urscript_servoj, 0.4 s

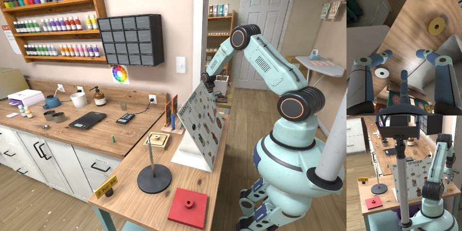R joints 39 43 95 3 43 -138, 395 -338 37, -6 3 -100, -11 99 4, 60, tips 0 -38 147, 33 19 147, -33 19 147. Torso joints 315. Base. Camera 239 721 603, 33 -81 -49, -93 -35 -5
servoj([0.6893, 0.7504, 1.6497, 0.0524, 0.7490, -2.4133])
rq_move(148)
set_thumb([0.000, -0.038, 0.147])
set_index([0.033, 0.019, 0.147])
set_middle([-0.033, 0.019, 0.147])
set_torso([0.315])
set_base([0.000, 0.000, 0.0000])

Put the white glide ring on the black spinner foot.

servoj([0.6966, 0.7702, 1.6260, 0.1014, 0.7145, -2.2473])
rq_move(147)
